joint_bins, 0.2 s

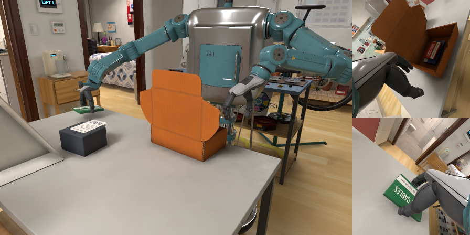R joints 53 52 -57 75 34 -101 121, 475 -521 52, 0 -2 -100, -26 -97 2, 75, tips 15 4 125, 21 93 125, 4 94 125. L joints 43 57 -46 123 55 -66 17, 446 202 142, 0 0 -100, -80 60 0, 64, tips 15 -7 125, 21 -87 126, 4 -86 125. Torso joints 330. Base. Camera 1233 427 415, -81 -48 -34, -51 86 1

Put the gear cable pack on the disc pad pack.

126 137 128 171 128 117 123 160 128 128 128 128 128 128 128 128 128 128 128 128 128 128 128 128 172 128 128 128 128 128 128 128 128 128 128 128 128 128
